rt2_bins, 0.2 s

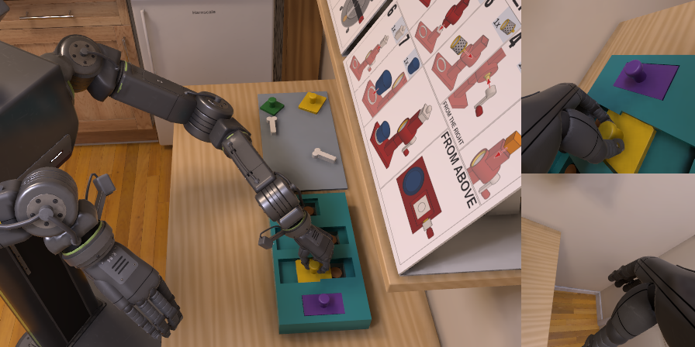R 544 -166 414, 0 0 -100, 100 0 0, 81, tips 13 -10 103, 18 89 104, 3 90 105, -11 90 102, -24 88 86. L 650 203 55, 0 -1 -100, -99 -10 0, 6, tips 13 -26 104, 13 -53 105, 5 -37 55, -8 -35 50, -18 -34 45. Base. Camera 857 -400 1093, -32 57 -76, 87 49 0

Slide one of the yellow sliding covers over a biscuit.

0 128 128 128 128 128 128 0 128 128 128 128 128 128 128 128 128 128 128 128 128 128 128 143 138 128 128 128 128 255 128 128 128 128 128 128 128 128 128 128 128 128 128 128 128 128 128 128
